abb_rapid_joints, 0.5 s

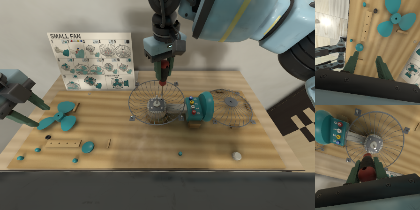R joints 130 13 -85 84 -81 98 41, 520 -21 255, -1 0 -100, -51 86 1, 32. L joints 105 77 -57 130 100 -106 -37, 370 352 227, -1 0 -100, 100 -1 -1, 46. Torso joints 364. Base. Head 0 55. Camera 201 0 515, 58 0 -82, 0 -100 0
T_ROB_R: MoveAbsJ [130.0,13.2,-84.9,83.5,-80.6,98.5,41.0], vmax, fine, tool0;
T_ROB_R: g_MoveTo 32.4;
T_ROB_L: MoveAbsJ [104.6,76.9,-56.5,130.0,99.6,-106.5,-36.9], vmax, fine, tool0;
T_ROB_L: g_MoveTo 45.7;
Set_torso [363.9];
Set_base [0.0,0.0,0.0];
Set_head [0.1,54.7];

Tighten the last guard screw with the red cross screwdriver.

T_ROB_R: MoveAbsJ [132.8,13.4,-89.1,83.7,-77.4,94.7,107.3], vmax, fine, tool0;
T_ROB_R: g_MoveTo 0.0;
T_ROB_L: MoveAbsJ [104.8,76.9,-56.5,130.0,99.6,-106.6,-36.9], vmax, fine, tool0;
